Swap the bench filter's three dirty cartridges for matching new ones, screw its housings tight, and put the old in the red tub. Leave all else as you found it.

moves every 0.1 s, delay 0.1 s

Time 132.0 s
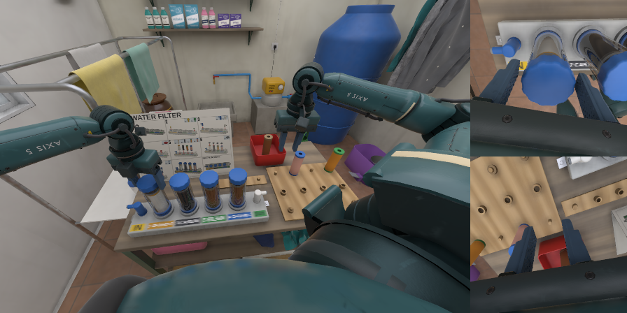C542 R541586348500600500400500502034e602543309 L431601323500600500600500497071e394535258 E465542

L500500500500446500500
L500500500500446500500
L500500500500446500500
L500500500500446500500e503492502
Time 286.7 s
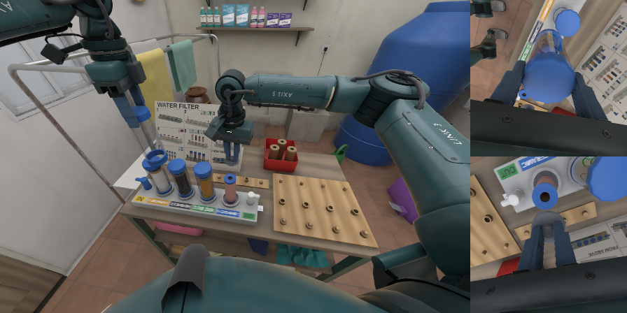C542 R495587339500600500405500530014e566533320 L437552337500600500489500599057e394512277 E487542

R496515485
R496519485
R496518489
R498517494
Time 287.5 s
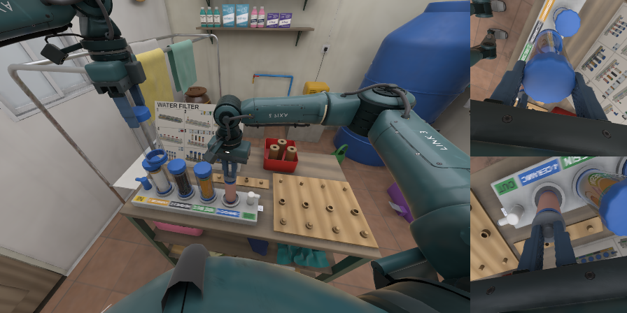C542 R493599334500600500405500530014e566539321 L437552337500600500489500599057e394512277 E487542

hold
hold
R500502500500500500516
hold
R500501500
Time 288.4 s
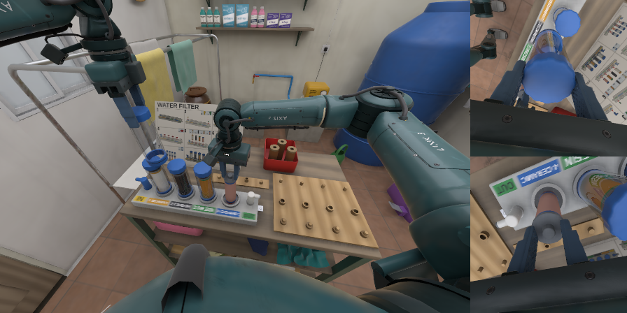C542 R493600333500600500405500530030e566539321 L437552337500600500489500599057e394512276 E487542

R519474500e519484494 L520498498
R533477501 L535496498
R544483501 L544495497
R549488501499500500504 L549495497e528489512
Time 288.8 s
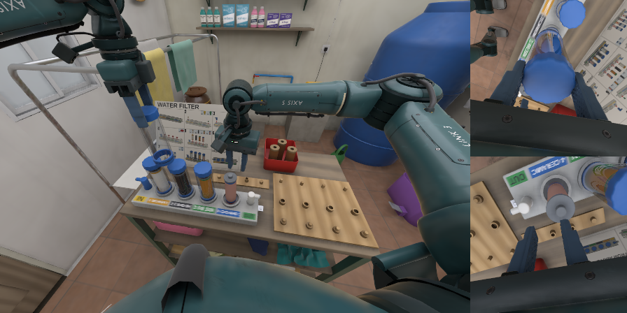C542 R501589334500600501405500530030e574533318 L444551336500600500489500599057e398511279 E487542

R551492501 L550495496
R551495501 L549496496
R551497501 L549498496
R551497502 L549500496
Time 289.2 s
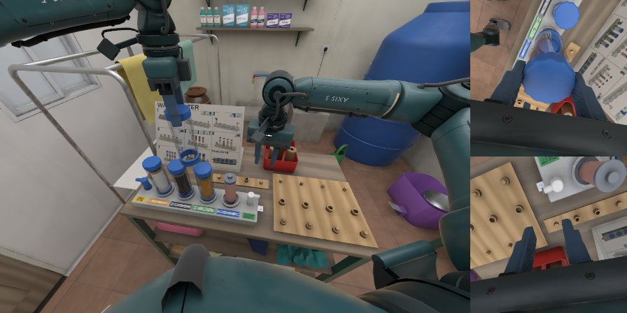C542 R522586333500600500405500530034e592534309 L465550335500600500489500599057e411508284 E487542

R552498502 L550503496
R551498501 L545508497
R551499501 L536514498
R546499501500500500500 L523520498
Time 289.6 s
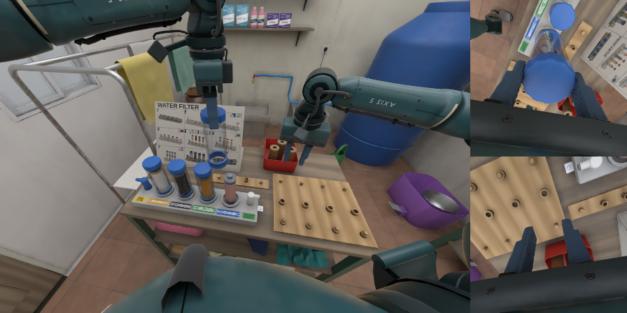C542 R544585334500600500405500530034e607536296 L485551333500600500489500599057e426507288 E487542

R536499501 L511525499
R523499501 L503526500
R510500501 L500525500
L499518500
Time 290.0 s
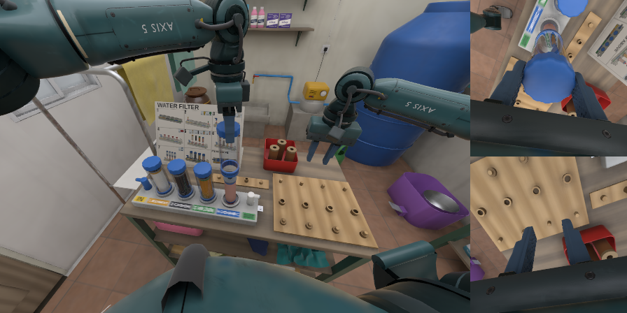C542 R559585333499600500405499530034e615539286 L492560332500600500489500599057e429511291 E487542

R500500500 L499508500
hold
L500499500
hold
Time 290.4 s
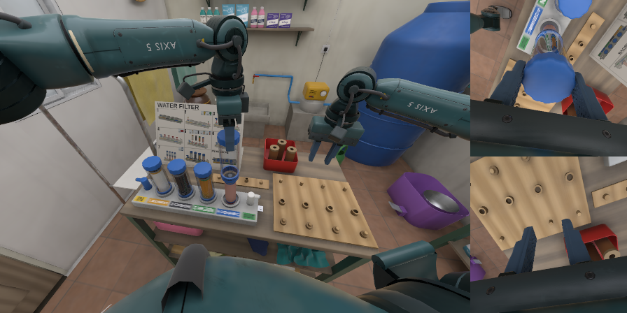C542 R560585334500600500405500530034e616539286 L492566332500600500489500599057e428513291 E487542

L500500501
L500502501
L500505501
L499510501
L499515500
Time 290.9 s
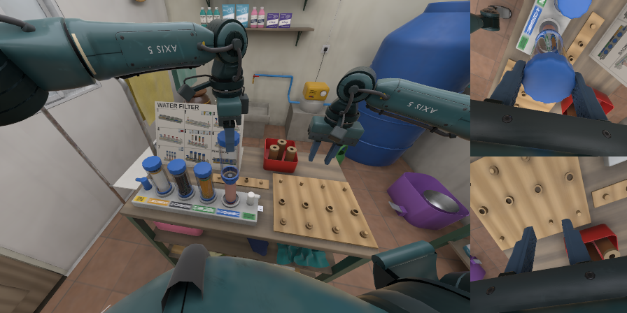C542 R560585334500600500405500530034e616539286 L492567333500600500489500599057e429513292 E487542

L500521500
L500529500
L500538500
L500542500
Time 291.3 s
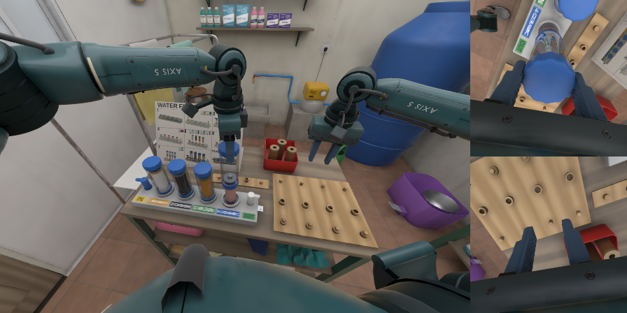C542 R560585334500600500405500530034e616539286 L492578333500600500489500599057e428517293 E487542

L500540499
L500534499
L500526500
L500515500
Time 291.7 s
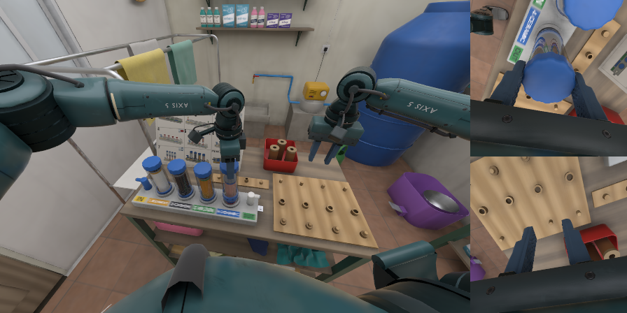C542 R560585334500600500405500530034e616539286 L492594333500600500490500599057e427525295 E487542

L500506500
hold
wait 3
L501500499
L501504499
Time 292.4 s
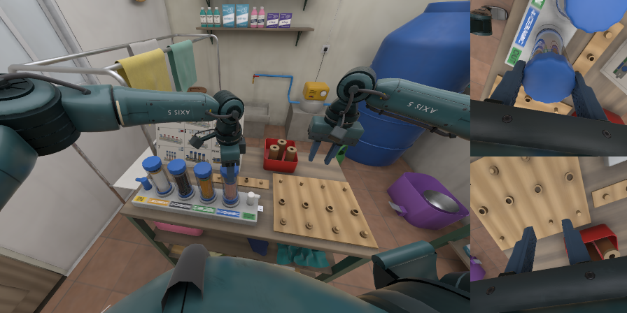C542 R560585334500600500405500530034e616539286 L492597333500600500490500599057e427527296 E487542

L500507500
L500505500
hold
hold
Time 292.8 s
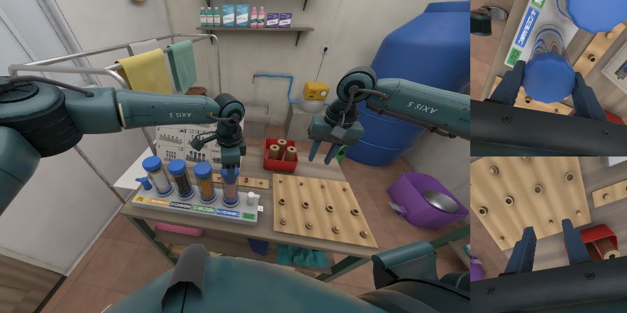C542 R560585334500600500405500530034e616539286 L492599333500600500490500599057e428528296 E487542

L500501500500523500500
L500502500500546500500
L499502500500556500500
L499502500500557500500
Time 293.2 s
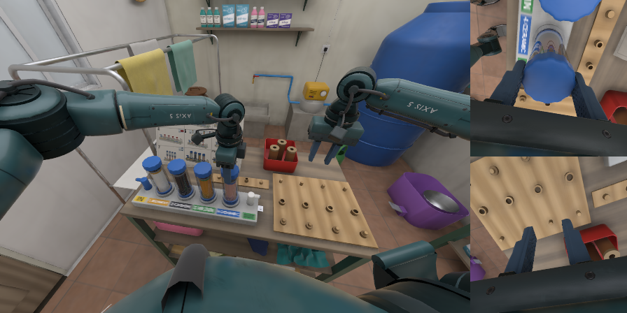C542 R560585334500600500405500530034e616539286 L492599333500600500531500595057e428529296 E487542

L500502501500557500500
L500502501500557500500
L500502501500557500500
L500502501500557500500
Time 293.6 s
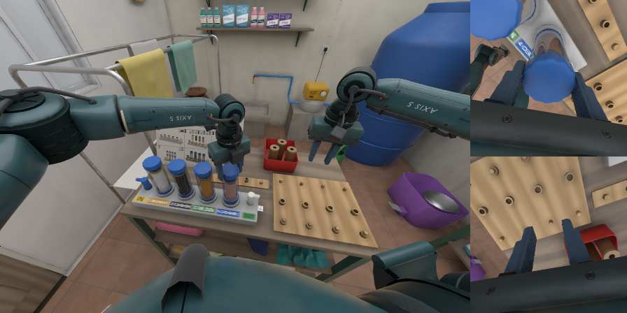C542 R560585334500600500405500530034e616539286 L492599333500600500586500550057e427532297 E487542

L500502501500557500500
L500502501500558500500
L500502501500558500500
L500502502500558499500
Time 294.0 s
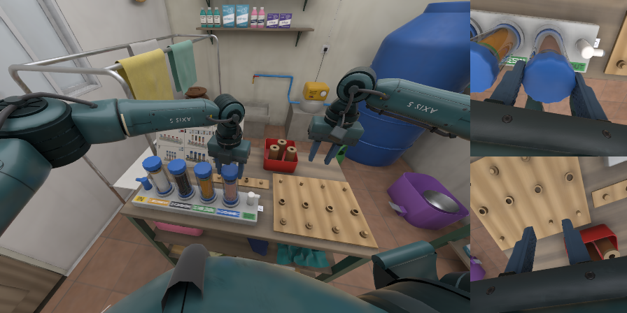C542 R560585334500600500405500530034e616539286 L492599332500600500592500460057e426534297 E487542

L501502502500557499500
L501502501500557499500
L501502501500557499500
L501502501500557499500
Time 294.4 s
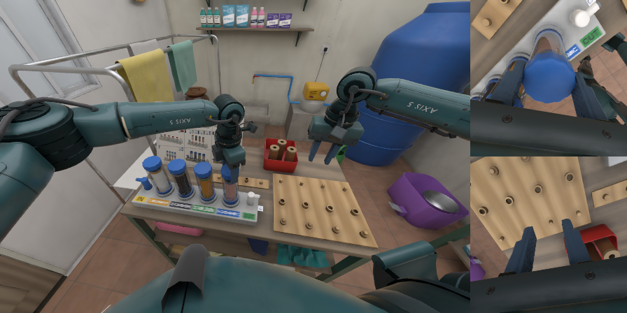C542 R560585334500600500405500530034e616539286 L492599333500600500542500409057e426536297 E487542

L501502501500558499500
L501502501500558499500
L501502501500557499500
L501502501500557500500
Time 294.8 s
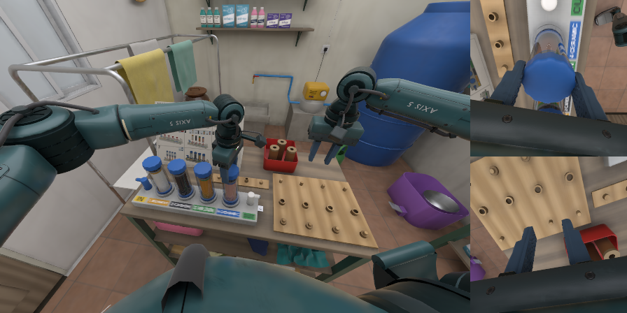C542 R560585334500600500405500530034e616539286 L492599333500600500452500412057e426538297 E487542

L501502501500557500500
L501502501499557500500
L501502500499557500500
L500502500499558500500
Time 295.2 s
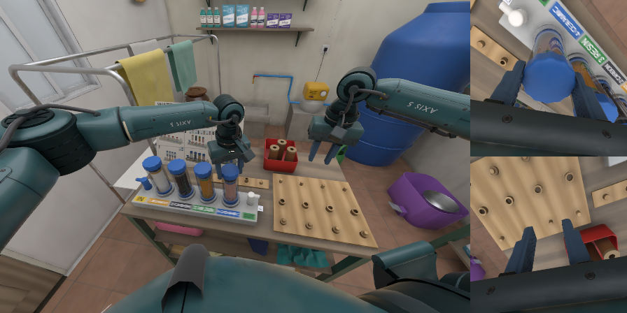C542 R560585334500600500405500530034e616539286 L492599333500600500403500477057e426539297 E487542

L500502500499557500500
L500502500500553500500
L500502500500533500500
L500502501500509500514
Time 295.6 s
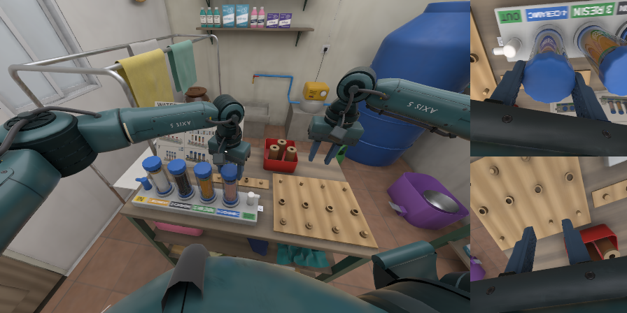C542 R560585334500600500405500530034e616539286 L492599333500600500414500551057e426540297 E487542

L500502501500481500500
L500502500499459500500
L500500500499448500500e501496500
L500500500500446500500
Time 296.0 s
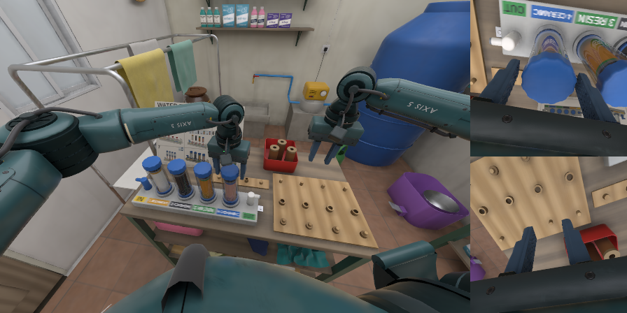C542 R560585334500600500405500530034e616539286 L492600333500600499402500518071e426540297 E487542

L500499500500446500500
L500499500500446500500
L500500500500446500500
L500500500500447500500
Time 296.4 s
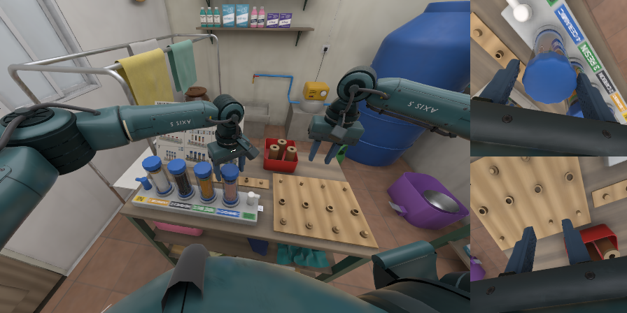C542 R560584334500600500405500530034e616539286 L492599333500600500418500443071e426538297 E487542

L500500500500446500500
L500500500500446500500
L500500500500447500500
L500500500500446500500
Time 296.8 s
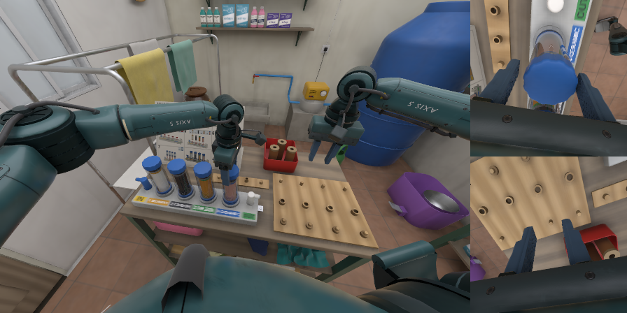C542 R560584334500600500405500530034e616539286 L492599333500600500482500402071e426538297 E487542

L500500500500445500500
L501500499500446500500e502494500
L500500500500446500500
L500500500500447500500
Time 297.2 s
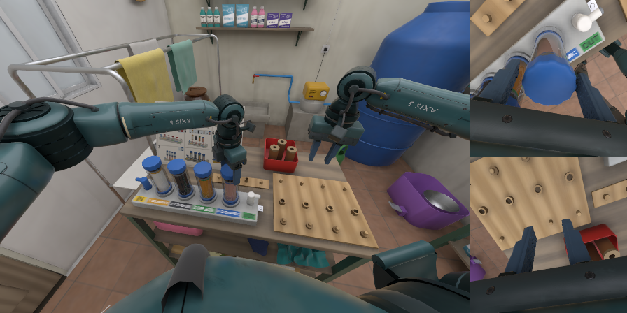C542 R560584334500600500405500530034e616539286 L492599333500600500557500418071e426536297 E487542

L500500500500446500500
L500500500500446500500
L500500500500446500500
L500500500500446500500
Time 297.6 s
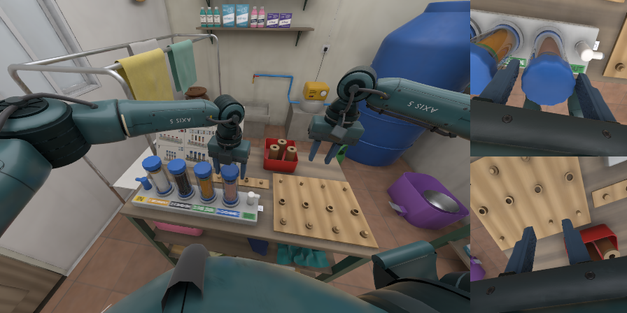C542 R560584334500600500405500530034e616539286 L492599333500600500598500483071e426534297 E487542

L500500500500447500500
L500500500500446500500
L500500500499446500500
L500500500499450500460
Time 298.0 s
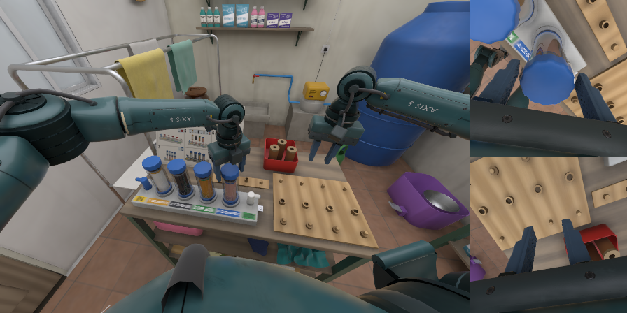C542 R560584334500600500405500530034e616539286 L492599333500600501587500549071e427533296 E487542

L500500500500469500460
L500500500500493500460
L501500501500521500460
L501500501500542500490
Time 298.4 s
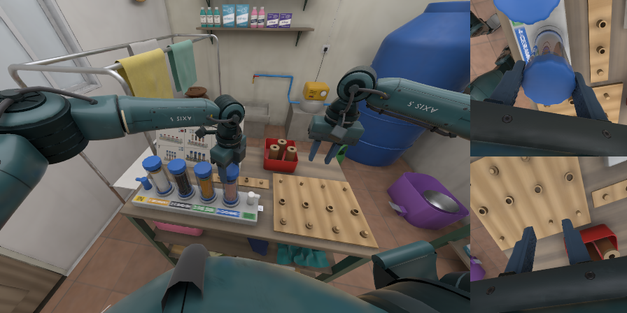C542 R560584334500600500405500530034e616539286 L492599333500600500559500580057e427532297 E487542

L501500501500553500490
L501500501500555500490
L501500501500555499500e499501500
L501500501500555499500
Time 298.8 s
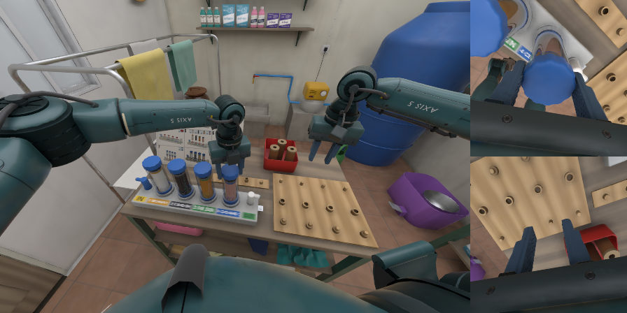C542 R560584334500600500405500530034e616539286 L492599333499600500596501529057e427534297 E487542

L501500501500555499500
L500500501500555499500
L500500501500556499500
L500500501500555499500
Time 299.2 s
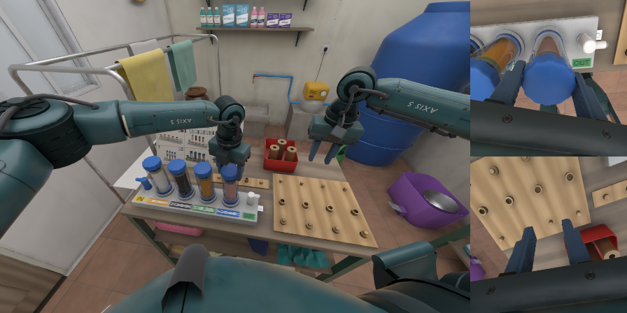C542 R560584334500600500405500530034e616539286 L492600333499600500583501444057e427535297 E487542

L500500501500554499500
L500500501500554499500
L500500501500555499500
L500500501500555500500
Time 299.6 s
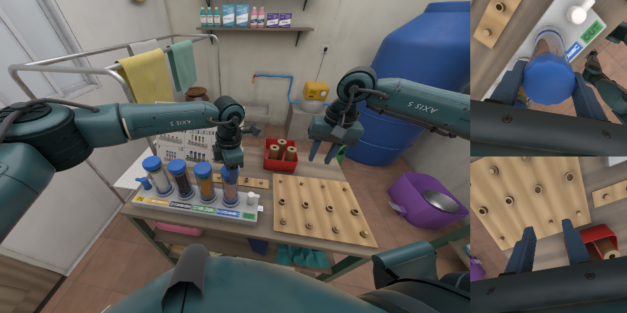C542 R560584334500600500405500530034e616539286 L492600333500600501519501402057e426536297 E487542

L500500501499554500500
L500500501499554500500
L500500501499555500500
L500500501499554500500
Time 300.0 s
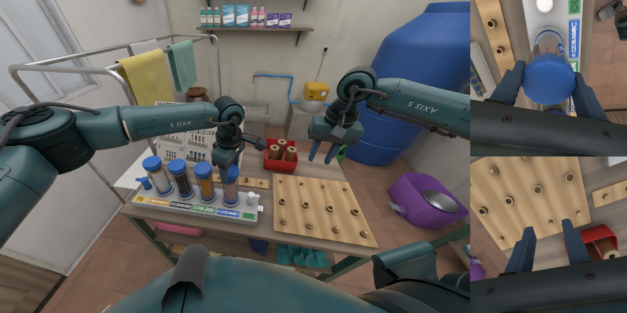C542 R560584334500600500405500530034e616539286 L492600333500600501453500412057e426538297 E487542

L500500501499554500500
L500500502499555500500
L500500502500555500500
L500500502500555500500
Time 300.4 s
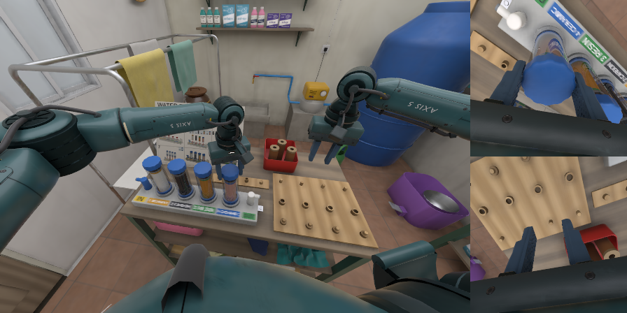C542 R560584334500600500405500530034e616539286 L492600333500600500402500481057e426539297 E487542

L500500502500555500500
L500500502500551500500
L500500502500533500500
hold
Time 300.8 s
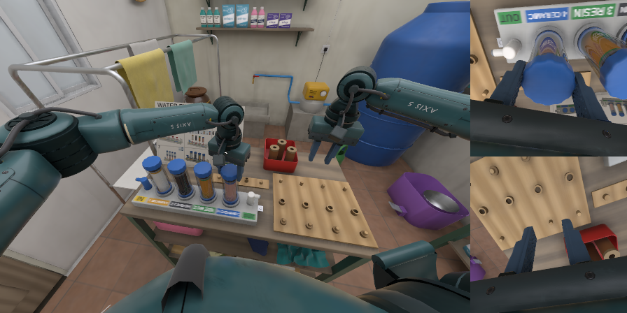C542 R560584334500600500405500530034e616539286 L492600333500600500414500551057e426540297 E487542

hold
hold
L500500502500479500514
L500500502500457500500
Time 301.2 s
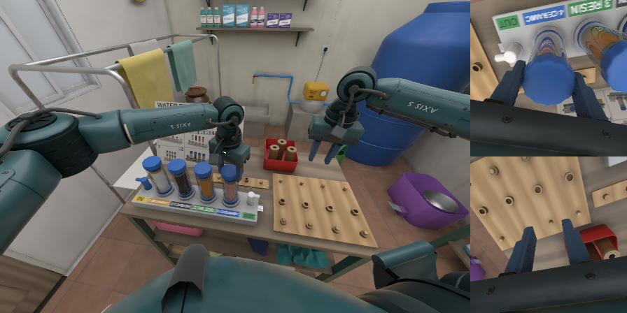C542 R560584334500600500405500530034e616539286 L492600333500600500416500555057e426540297 E487542

L500500501500447500500
L501500500500446500500
L500500499500447500500e501494500
Re500496499 L500500500499447500500
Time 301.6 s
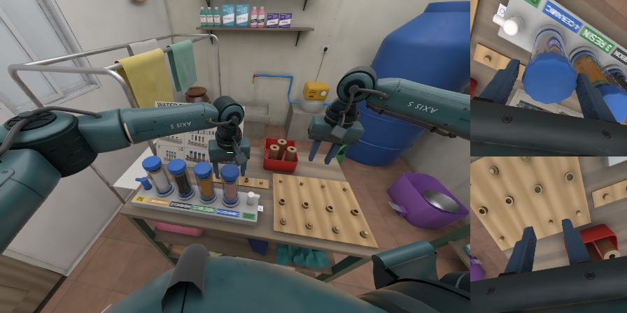C542 R560584334500600500405500530034e616539286 L492600333500600500401500489071e426540297 E487542

L500500500499446500500
L500500500500446500500
L500500500500446500500
L500500500500446500500
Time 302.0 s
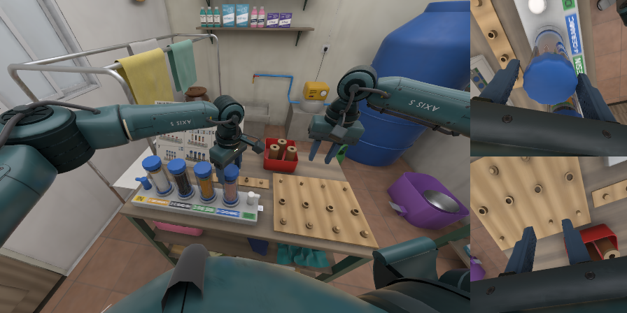C542 R560584334500600500405500530034e616537285 L492600333500600500438500422071e426537297 E487542

L500500500500446500500
L500500500500446500500
L500500500500446500500
L500500500500446500500
